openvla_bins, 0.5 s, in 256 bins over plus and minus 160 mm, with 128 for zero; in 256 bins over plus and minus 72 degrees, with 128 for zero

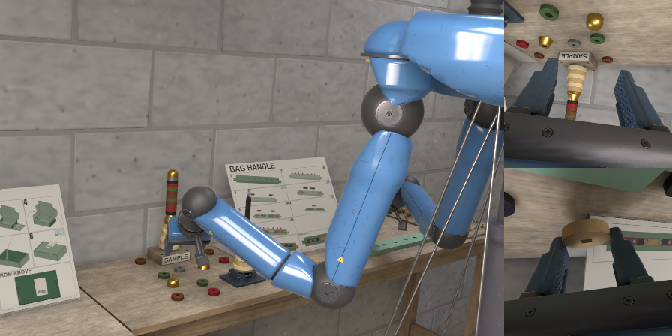R 341 203 1994, -68 63 37, -36 16 -92, 47. L -166 193 1458, -25 53 81, -96 -2 -27, 63. Base. Camera 622, 8 -98 -20

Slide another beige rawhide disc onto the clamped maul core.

84 89 58 128 136 129 114 128 128 128 128 128 128 172 128 128 128
